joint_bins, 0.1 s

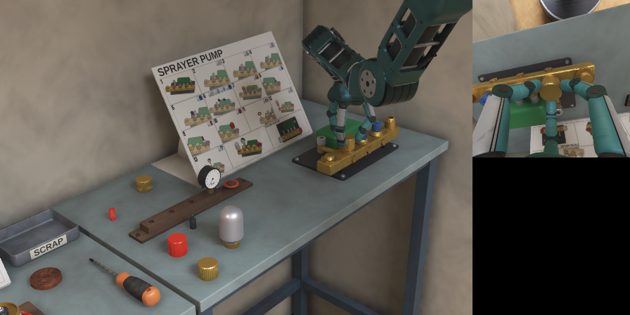R joints 20 26 73 -40 -108 -81, 456 -209 87, 1 -1 -100, 62 79 0, 34, tips 0 -27 152, 22 12 152, -21 12 152. Torso joints 811. Base. Camera -405 896 707, 68 -59 -44, -67 -74 -3

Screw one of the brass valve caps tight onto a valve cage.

127 120 141 128 148 93 62 128 128 128 128 128 128 127 129 128 128 128 128 128
